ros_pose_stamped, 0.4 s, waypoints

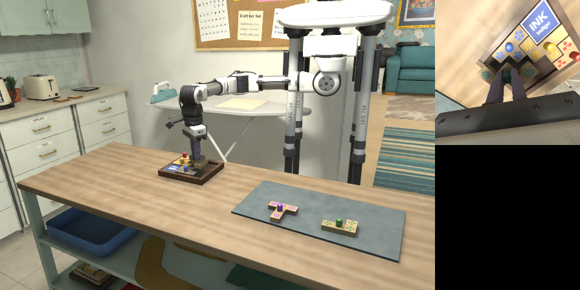R 630 -421 88, -1 1 -100, -66 -75 0, 15. Base. Camera 1597 47 518, -87 -34 -34, -35 94 -5
pose: {position: {x: 0.6301, y: -0.4206, z: 0.0884}, orientation: {x: -0.935, y: 0.354, z: 0.006, w: 0.002}}
gripper: {position: 0.0146}
base: {forward: 0.0000, left: 0.0000, turn_left: 0.000}

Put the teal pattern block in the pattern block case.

pose: {position: {x: 0.6294, y: -0.4257, z: 0.0869}, orientation: {x: -0.929, y: 0.370, z: 0.002, w: -0.002}}
gripper: {position: 0.0000}
base: {forward: -0.0002, left: -0.0001, turn_left: 0.000}
